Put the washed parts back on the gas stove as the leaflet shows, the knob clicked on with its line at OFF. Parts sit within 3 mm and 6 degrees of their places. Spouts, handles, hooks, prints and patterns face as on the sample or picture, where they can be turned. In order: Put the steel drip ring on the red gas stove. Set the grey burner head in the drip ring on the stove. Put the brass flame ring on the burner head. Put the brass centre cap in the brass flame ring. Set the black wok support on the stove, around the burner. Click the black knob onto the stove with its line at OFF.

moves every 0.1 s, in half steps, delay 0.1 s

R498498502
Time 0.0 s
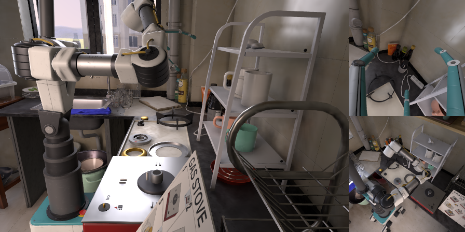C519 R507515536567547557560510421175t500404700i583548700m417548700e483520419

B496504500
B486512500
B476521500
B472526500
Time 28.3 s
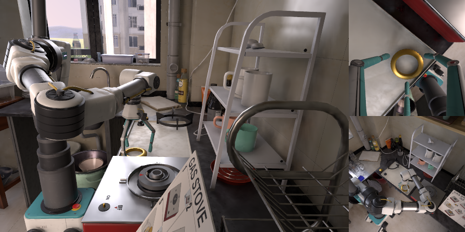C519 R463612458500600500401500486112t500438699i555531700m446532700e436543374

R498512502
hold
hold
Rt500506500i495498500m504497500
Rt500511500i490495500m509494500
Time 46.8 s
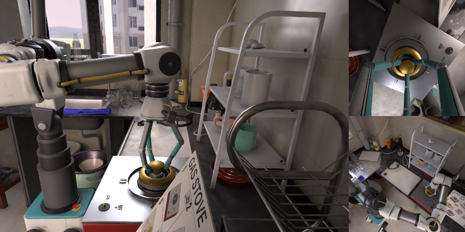C519 R490586390500600500400500503038t500475698i521513699m478514699e409523355

R498510502
R498508502
hold
hold
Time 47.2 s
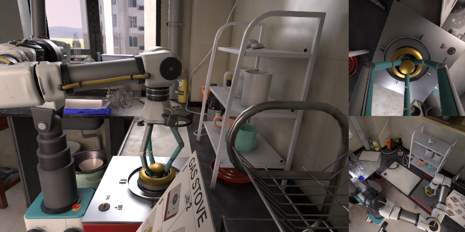C519 R491588390500600500400500503038t500475698i521513699m478514699e409524355

hold
Ri474484490m527484489
hold
hold
Rt500510498i486492496m514492496
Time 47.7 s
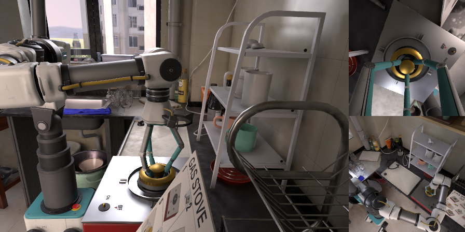C519 R491588390500600500400500503038t500475698i522512699m478514699e409524355

Rt500501500i499500500m500500501
Rt500499500i501501500m499501500
Rt500499500i501501500m499501500
Rt500498499i501500499m499500499
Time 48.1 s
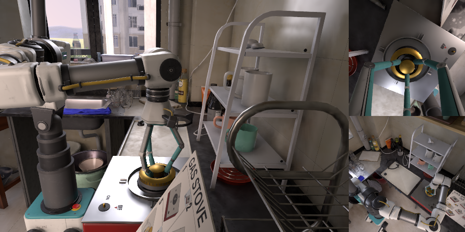C519 R491588390500600500400500503043t500473699i524514699m476515699e409524355

Ri501501500m499500500
Rt500498500
Ri502501500m499501500
R498494502
R498490502
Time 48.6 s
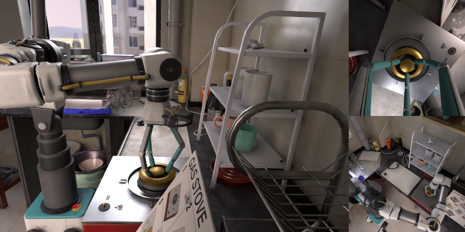C519 R491588390500600500400500503047t500470699i526515699m474516699e409524355

R498482502t500495500i505503500m495502500
R498474502t500494501
R498474502
R498480502
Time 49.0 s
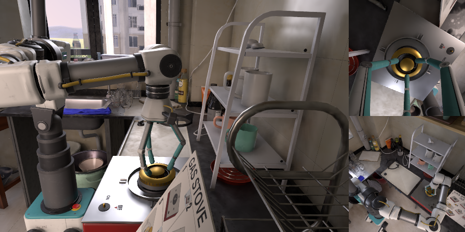C519 R491585390500600500400500503057t500465699i530518699m470517699e409523355

hold
Ri501500501
hold
hold
R498476506e506490502
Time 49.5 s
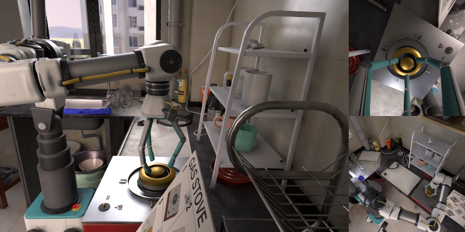C519 R491584390500600500400500503058t500464700i531518700m470518699e409523355

R498454514
R502436548498498500500
R505434586
R509446618498494500500
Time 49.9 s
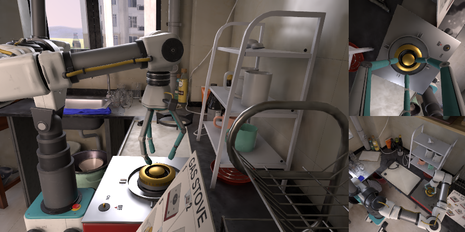C519 R491576396500600500400500503058t500464700i531518700m470518699e413521357

R509460636500494500500t500497500i502501500m497502501
R509474644500492502500t500492500i507504500m492504501
R509482646500490502500t500487500i511507500m488507500
R511488648500490500500t500484500i514508500m486508500e586496559
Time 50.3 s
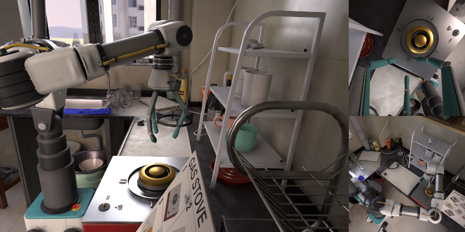C519 R493571415500600499400500499070t500458700i536520700m464520700e424521362

R509492648500488500500t500483500i515509500m485509500
R509494648500488500500t500483500i515509500m485509500
R509500648500488500500t500484500i515509500m485509500e585488577
R511502648500488500500t500484500i515508500m485508500e581480581
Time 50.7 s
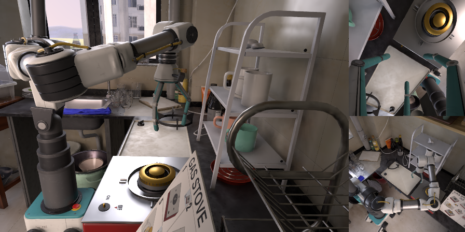C519 R495570442499600499400499492121t500433700i558533700m442533700e443520376

R509502648500488500500t500484500i514508500m486508500e577480588
R509504646500488500500t500484499i514508499m486508499
R509508646500488500500t500484499i514508499m486508499
R509512646500488500500t500487500i511507500m489507500
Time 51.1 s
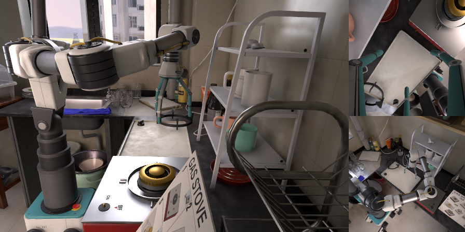C519 R497571466499600498401499485165t500411699i577544700m423544699e456517393

R509512648500488500500
R509512648500488500500i502501500m498501500
R509514646500488500500
R509518646500488500500
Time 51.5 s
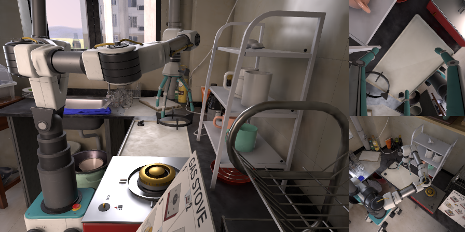C519 R499574491498600497402498478175t500403700i583548700m417548700e466517413

R509520644500488500500
R509522646502488500500
R511524644502488498500
R509528644502488498500
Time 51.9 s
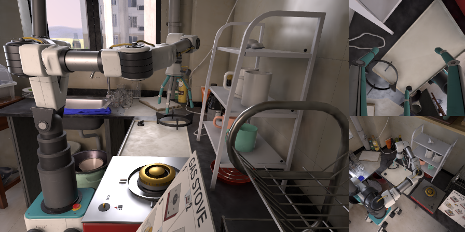C519 R501578514498600497404497472175t500403700i583548699m417548699e471518435

R509530644500488498500
R509536642500488498500
R509540640500490498500
R509550630500492498500
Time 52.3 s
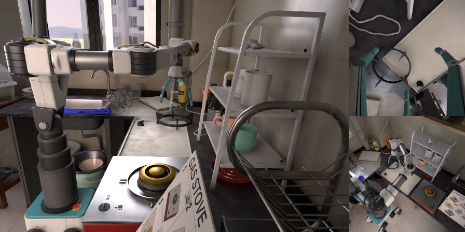C519 R503584538498600497406497465175t500403700i583548699m417548699e471519458

R507556616500494500500
R505556586502494498500
R502550554502496498500
R500532526
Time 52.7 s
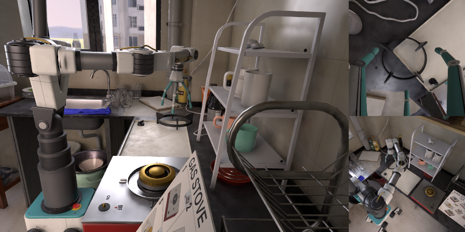C519 R505593554498600497408497462175t500403700i583548699m417548699e467523476

hold
hold
hold
hold
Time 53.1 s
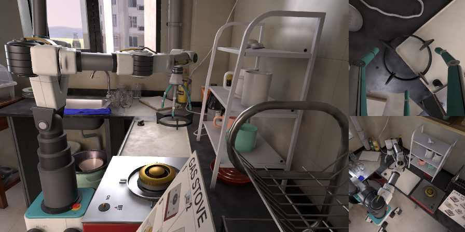C519 R505595555498600497408497462175t500403700i583548699m417548699e466524477

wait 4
R498500498
hold
hold
R496498500
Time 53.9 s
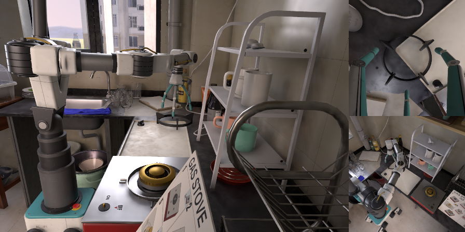C519 R505595555498600497408497462175t500403700i583548699m417548699e466524476

hold
hold
Rt500496498i504502498m496502498
Rt500486493i512507493m488507493
Rt500478487i519511487m481511487
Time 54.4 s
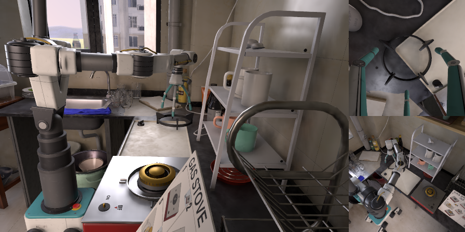C519 R505595555498600497408497462175t500400698i586549698m414549698e466524476

Rt500479487i519511486m481511486
Rt500487491i513507490m488507490
hold
Rm498501498
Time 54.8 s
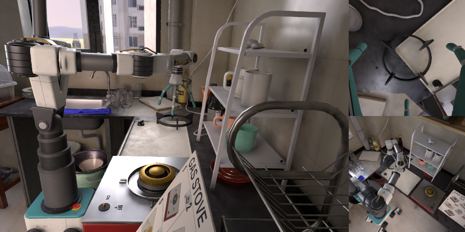C519 R505595555498600497408497462175t500376683i607561683m394561683e466524476

R498498502
R498500502
R498510502
R498524502
R496542502
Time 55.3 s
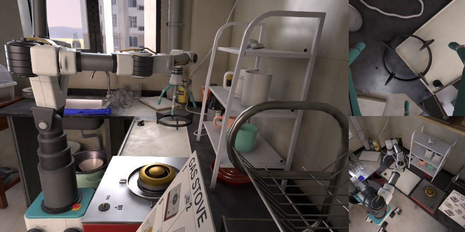C519 R505597555498600497408497462175t500375683i608562683m393562682e466525476

R496554502
R496560500
R496558500
R498548500
